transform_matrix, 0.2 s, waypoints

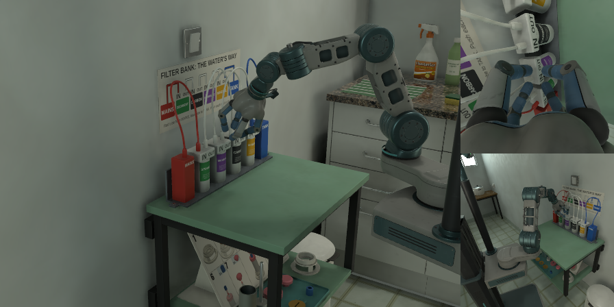R 621 269 185, 56 4 -83, -64 66 -40, 32, tips 0 -26 158, 25 0 157, 0 25 158, -26 0 157. Camera -655 1367 719, 72 -61 -34, -64 -76 1
matrix: -0.529 -0.642 0.556 0.621 -0.753 0.657 0.042 0.269 -0.392 -0.396 -0.830 0.185; gripper: 0.032; thumb: 0.000 -0.026 0.158; index: 0.025 0.000 0.157; middle: 0.000 0.025 0.158; ring: -0.026 0.000 0.157

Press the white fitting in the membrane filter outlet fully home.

matrix: -0.528 -0.642 0.556 0.622 -0.753 0.657 0.043 0.269 -0.393 -0.396 -0.830 0.185; middle: 0.000 0.026 0.158; ring: -0.025 0.000 0.157
